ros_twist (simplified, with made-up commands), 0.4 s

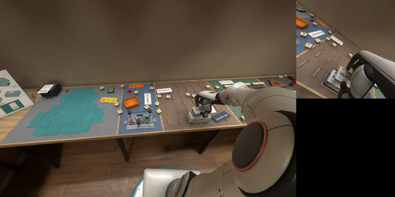R 502 -162 874, 0 0 -100, 99 11 0, 30, tips 23 32 157, 23 101 158, 9 64 90, -14 61 80, -31 59 72. Base. Camera 23 159 1433, 72 2 -69, 3 -100 0

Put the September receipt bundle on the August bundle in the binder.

twist: {linear: {x: -0.008, y: 0.024, z: -0.001}, angular: {x: 0.00, y: 0.00, z: 0.00}}
gripper: {position: 0.014}
thumb: {thumb_x: 0.000, thumb_y: 0.000, thumb_z: 0.000}
index: {index_x: 0.000, index_y: 0.000, index_z: 0.000}
middle: {middle_x: 0.000, middle_y: 0.000, middle_z: 0.000}
ring: {ring_x: 0.000, ring_y: 0.000, ring_z: 0.000}
little: {little_x: 0.000, little_y: 0.000, little_z: 0.000}
cmd_vel: {linear: {x: 0.000, y: 0.000}, angular: {z: 0.000}}
